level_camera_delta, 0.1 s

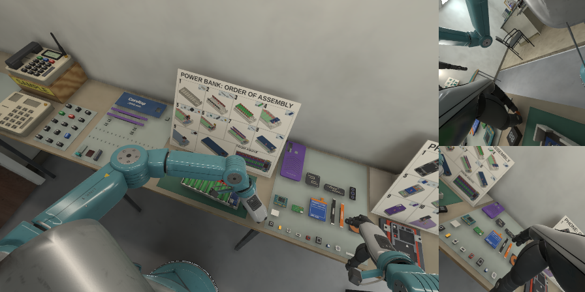R 382 613 76, 0 100 0, 33 0 94, 96, tips 15 -12 123, 21 106 124, 4 106 125. L 156 743 181, 19 98 10, -60 3 80, 1, tips 15 -35 125, 16 -58 126, 6 -44 67. Base. Camera 1620, 4 86 52, 100 -5 0

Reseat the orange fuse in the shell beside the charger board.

Rt500500500 L500500500500500500499t501492498i501507498m500500500 B500500500
